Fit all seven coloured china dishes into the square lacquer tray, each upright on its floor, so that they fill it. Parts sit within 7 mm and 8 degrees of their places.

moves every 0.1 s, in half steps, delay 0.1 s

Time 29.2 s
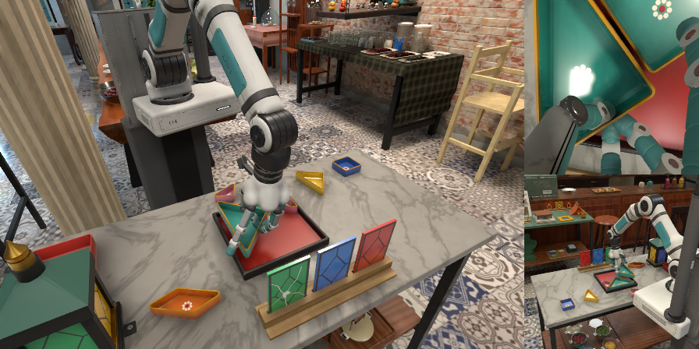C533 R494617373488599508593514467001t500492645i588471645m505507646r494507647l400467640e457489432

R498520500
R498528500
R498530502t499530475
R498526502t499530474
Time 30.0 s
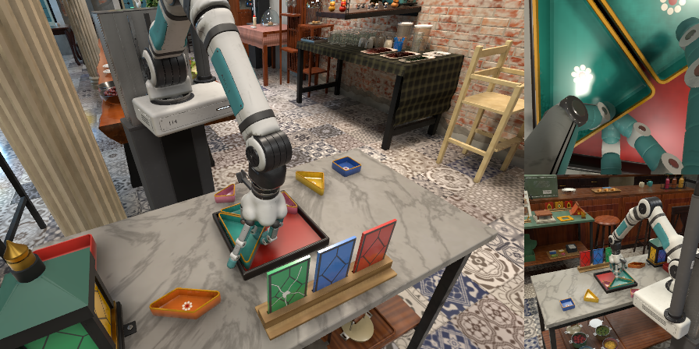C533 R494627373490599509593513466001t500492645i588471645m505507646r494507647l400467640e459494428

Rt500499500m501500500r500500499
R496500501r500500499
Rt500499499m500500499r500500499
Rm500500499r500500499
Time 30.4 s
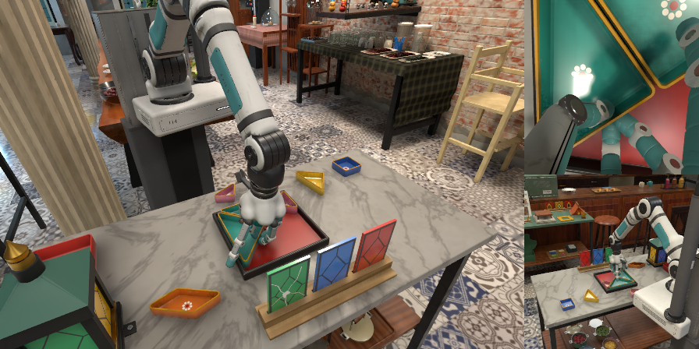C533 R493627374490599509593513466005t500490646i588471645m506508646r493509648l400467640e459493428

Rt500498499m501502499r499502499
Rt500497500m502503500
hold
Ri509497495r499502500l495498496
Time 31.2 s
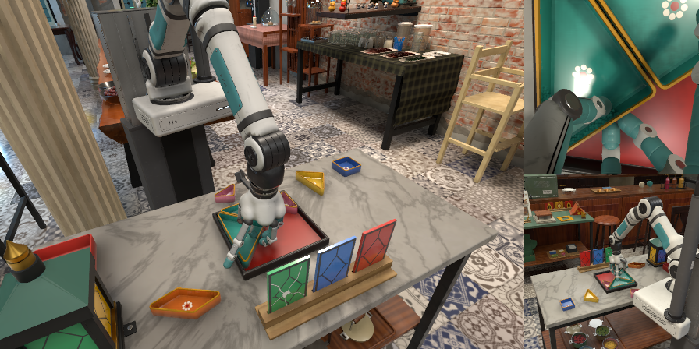C533 R493626374490599509593513466013t500486646i604466637m508512646r491512647l392465634e459493428

Rl496499496
Ri505498495
Rr501500500l497499497
R500496502
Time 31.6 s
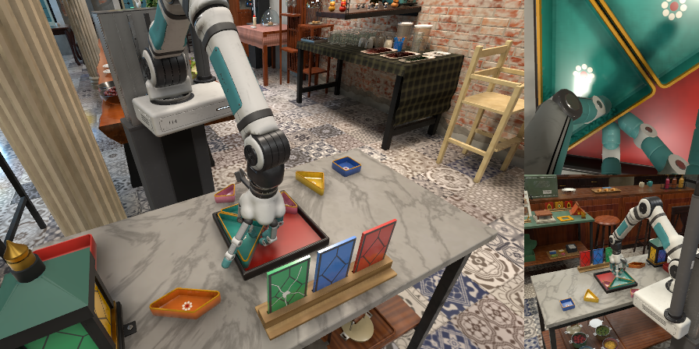C533 R493626374490599509593513466014t500485646i611464630m509512647r491512647l388464630e459493429

R500488502i501500499
R498478502
R495466503500504500500
R493460509500508500500
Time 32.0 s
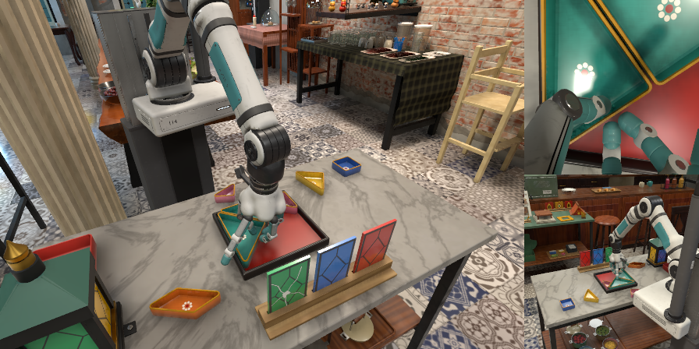C533 R493623374490599509593513466014t500485646i612463629m509512647r491512647l388464629e458492430

R482470528498522498500
R471486548496540497500
R457494570494556497500
R447498587492566497500
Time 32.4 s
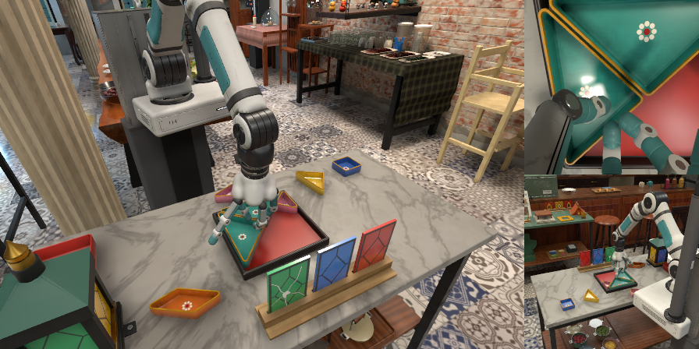C533 R487618384494599509580510441014t500485646i612464629m509512647r491512647l387464629e452482437

R441498598492572497500
R440498600492572497500
R443498597494572499500
R448498589494568501500
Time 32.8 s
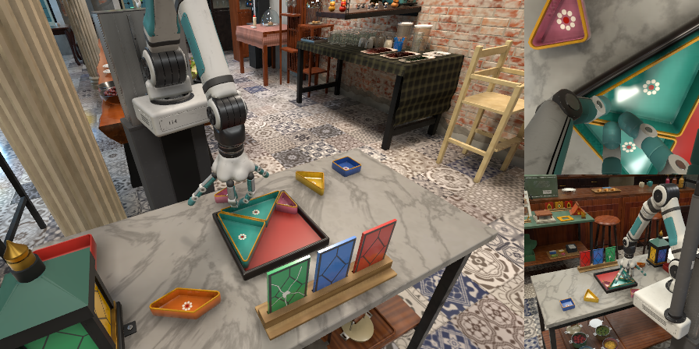C533 R475618405500600504538504407014t500485646i612464629m509512647r491512647l387464629e444471450

R459500571496554501500
R470504550496540501500
R484510528498524500500
R492512511500510500500
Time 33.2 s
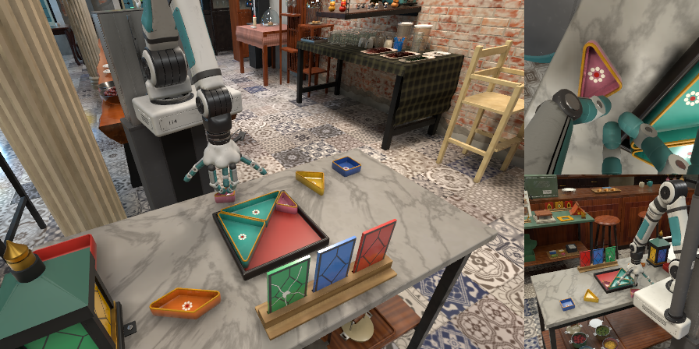C533 R469619416500600501508501400014t500485646i612464629m509512647r491512647l387464629e440468456

R496508501
R498502500
hold
hold
R498504500
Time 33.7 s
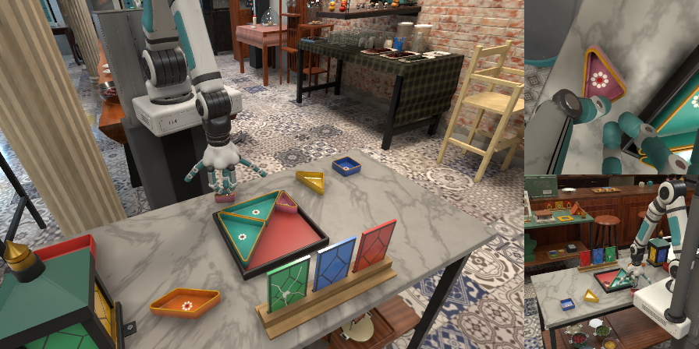C533 R468620416500600501506501400014t500485646i612464629m509512647r491512647l387464629e441468455

R498508500
R498518500
R498526500t500501500m499498500r501498500
R498526500t500505500m497496500r503495500
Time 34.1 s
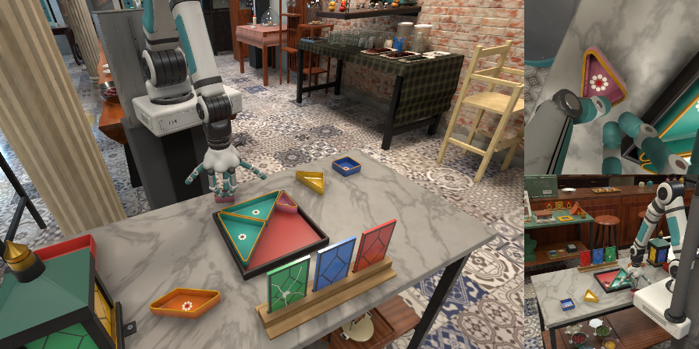C533 R468623416500600501506501400014t500485646i612464629m509512647r491512647l387464629e442469453

R498520500
R498512500t500505500m497495500r504495499
R498506500t500499500m496495500r505494501
Rt500501499m497497499
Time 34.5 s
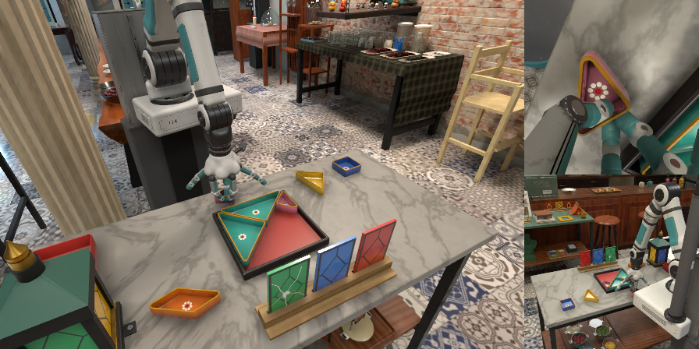C533 R468628416500600501506501400005t500489647i612464629m507508648r493508649l387464629e445472449

R498500502t500514491i498501502m492490491r509489490l503501503
Rt500526481i496501504m485481481r516480478l505501504
Rt500533472i494502505m481476474r519475470l506502505
R498496500t500531474i494502505m482476476r519475473l506502505
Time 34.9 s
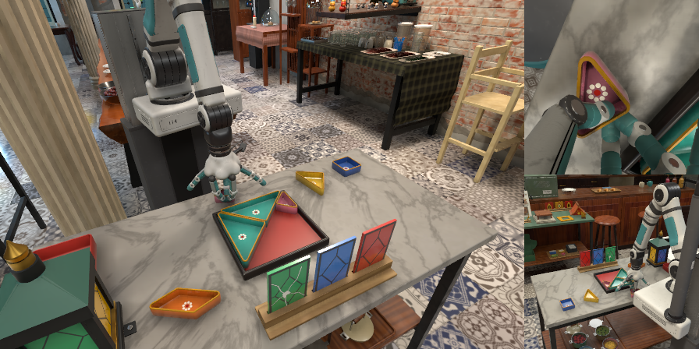C533 R468628416500600501506501400001t500491645i610464631m506506646r494506647l391464632e445472449

R498488500i494502505r519475475l506502505
R498476500500498500500t500529476i494502505l506502505
R500452498500490500500i494502504l506502504
R505434495500480500500i494502504l506502504
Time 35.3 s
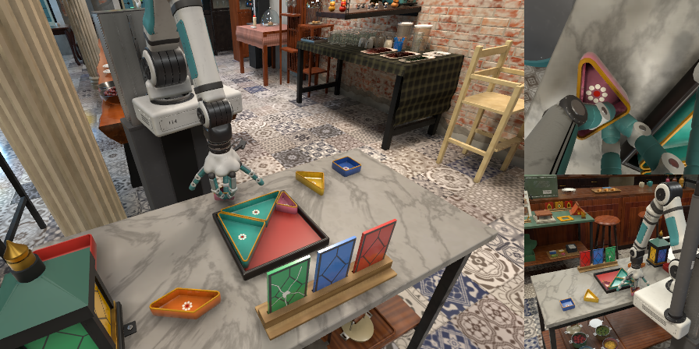C533 R468624416500600501507501400001t500492645i603467637m505506646r494507647l397467638e444471451

R515442484500460500500i494502504r519476475l507502504
R524462475500438500500i493502504l507502504
R533480469500426500500i493502504l507502504
R536492465500420500500m482476476r518476476l506502503
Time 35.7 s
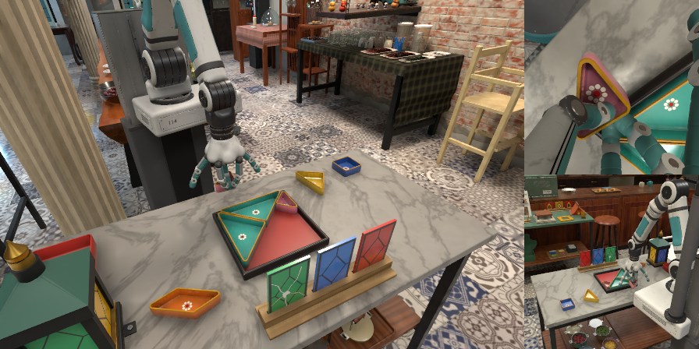C533 R472614412500600500542501409001t500492645i595469642m505506646r494507647l405469642e439467458

R536500463500416500500i495502502l505502502
R536500463500416500500
R536498463500416498500
R536498463500416498500
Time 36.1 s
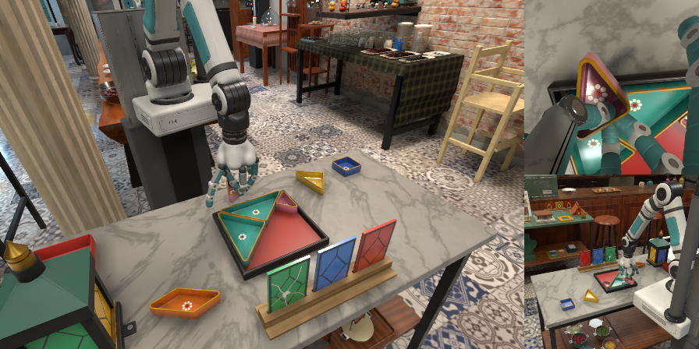C533 R481613404499600500587501451001t500492645i589471645m505506646r494507647l411471645e444469454

R536498465500416500500
R538498465500416500500
R536498465498416500500
R536498463498418498500
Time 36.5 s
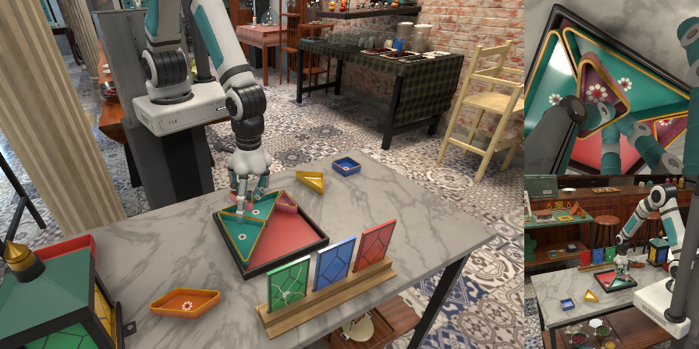C533 R490613396499600500599501513001t500492645i589471645m505506646r494507647l411471645e449473449

R536498463500418498500
R536498463500416500500
R534498465498416500500
R533498469498420500500t499530475m482475475r518477477
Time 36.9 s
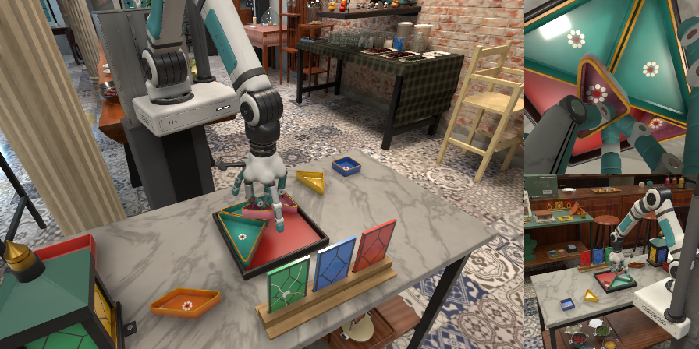C533 R499614387499600500567501574001t500492645i589471645m505506646r494507647l411471645e454479443

R526500476500434500500
R519502481500450500500
R508508489500470498500
R501512496498488498500
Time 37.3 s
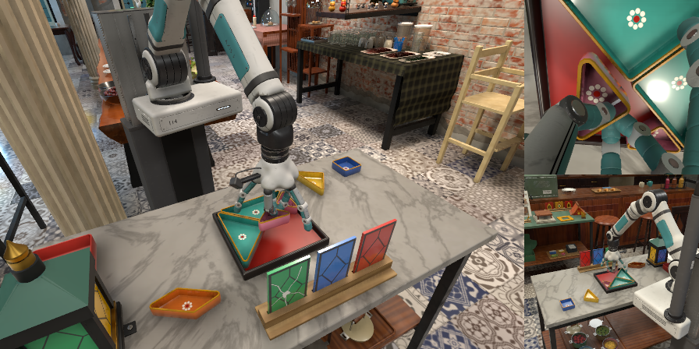C533 R504615383500600500534500594001t500492645i589471645m505507646r494507647l411471645e457482440

R498508500
R498502502500500500500
R498498500
hold
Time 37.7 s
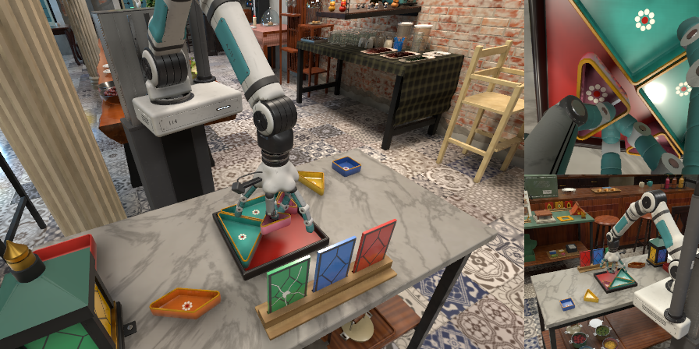C533 R504616383500600499533501595001t500492645i589471645m505507646r494507647l411471645e457483440

hold
R498498502502500500500
R496498501504500501500t499529475m482475474r518478478
R496500499506500501500
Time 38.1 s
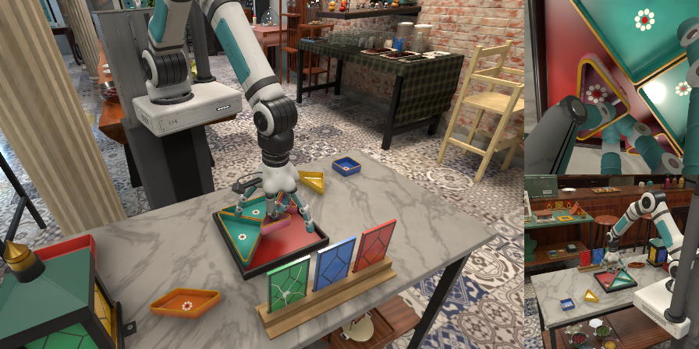C533 R504616383499600501533499595001t500492645i589471645m505507646r494507647l411471645e458483439

R496504499506500501500
R496512501
R496522501
R498530502t499529476
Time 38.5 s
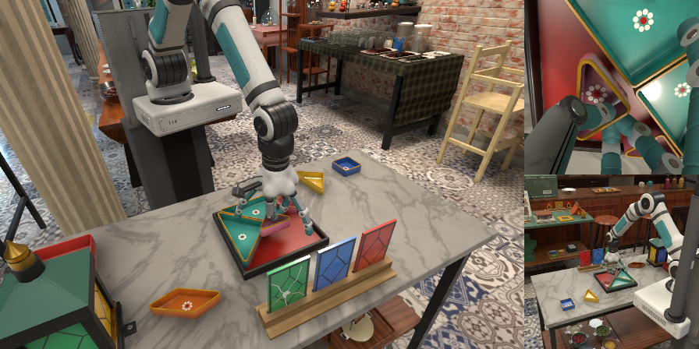C533 R503619383499600504533497594001t500492644i589471645m505507646r494507647l411471645e459485437

R498532500t499529476
R498526500t499529475m481474473
R496520499t499529476r518478479
R496512501t499529476
